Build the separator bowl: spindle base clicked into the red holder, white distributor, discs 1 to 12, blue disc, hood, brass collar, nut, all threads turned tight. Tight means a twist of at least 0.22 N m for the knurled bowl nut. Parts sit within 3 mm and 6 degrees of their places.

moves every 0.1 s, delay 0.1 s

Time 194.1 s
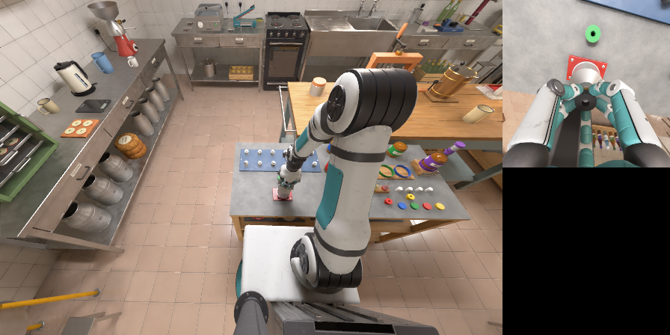C556 R546697357500600500566500425027t500478646i520493645m513517646r487517646l478493646e547544311

R501498498500545500500
R501498498500524500500
hold
R501498499
hold
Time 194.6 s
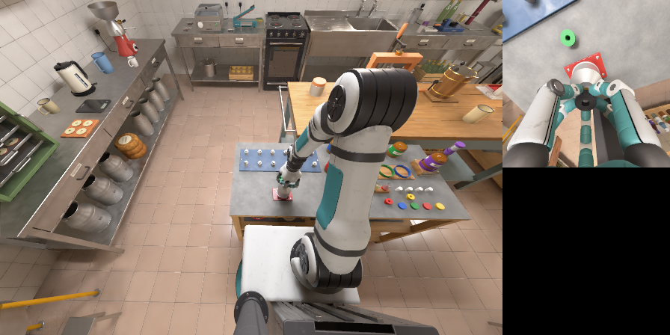C556 R546697357500600500522500402027t500478646i520493645m513517646r487517646l478493646e547544311

Rt500508496i492504496m494492495r506491495l510502495
R501498499500498500500t500501500i499500500m499499500r501499500l501500500
R501498499500487500500t500499500i501500500m500501500r500501500l499500500
R501498499500468500500
R501499499500453500500t500500499i501500499m501500499r500500499l500500499
R501499499500447500500t500499499m501500499r500501499l499500499
